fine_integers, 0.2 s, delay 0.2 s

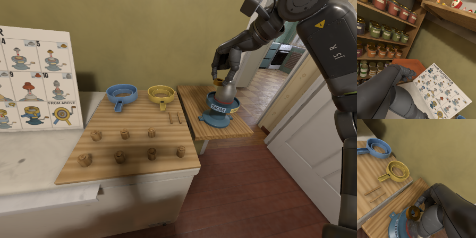R 539 -296 193, 1 0 -100, 99 15 1, 18, tips 15 24 124, 15 69 125, 6 45 62, -10 42 56, -22 42 51. L 258 344 423, 82 -35 -46, -40 -92 -1, 96, tips 15 12 123, 21 -106 124, 4 -106 125, -13 -107 122, -28 -104 102. Base. Head -20 24. Camera 230 -32 328, 70 -31 -64, -33 -94 10
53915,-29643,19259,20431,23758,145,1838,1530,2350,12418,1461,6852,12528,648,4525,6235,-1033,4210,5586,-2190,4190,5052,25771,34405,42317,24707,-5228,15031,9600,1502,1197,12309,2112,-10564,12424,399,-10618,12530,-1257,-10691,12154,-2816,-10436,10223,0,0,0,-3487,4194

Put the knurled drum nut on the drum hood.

55538,-35485,21887,21786,22415,117,332,1618,3754,12113,1657,5516,12209,651,4446,6286,-1055,4233,5563,-2150,4189,5044,25761,34395,42322,24701,-5213,15023,9600,1501,1194,12310,2111,-10562,12425,399,-10616,12531,-1257,-10691,12154,-2816,-10435,10224,5,-6,0,-3485,4194
